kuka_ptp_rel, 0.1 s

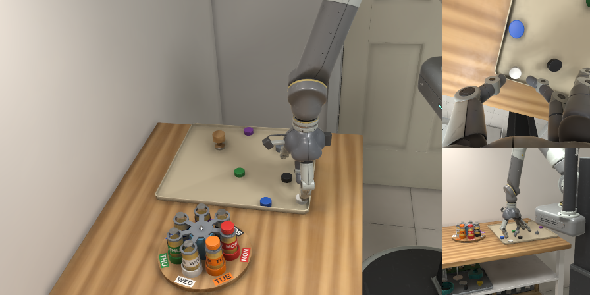R joints -16 37 -6 125 10 19 81, 484 80 58, 3 1 -100, 2 -100 -1, 41, tips 0 -33 176, 30 122 159, 0 31 178, -30 125 157. Torso joints 882. Camera 649 1055 864, 3 -82 -57, -100 2 -8

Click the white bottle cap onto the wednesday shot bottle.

PTP_REL {A1 0.02, A2 0.15, A3 0.04, A4 -0.08, A5 0.05, A6 -0.08, A7 0.01}
GRIP(36.1)
SET_thumb({thumb_x 0.0, thumb_y 4.2, thumb_z 0.1})
SET_index({index_x 0.0, index_y -1.2, index_z 1.1})
SET_middle({middle_x 0.0, middle_y -5.1, middle_z 0.1})
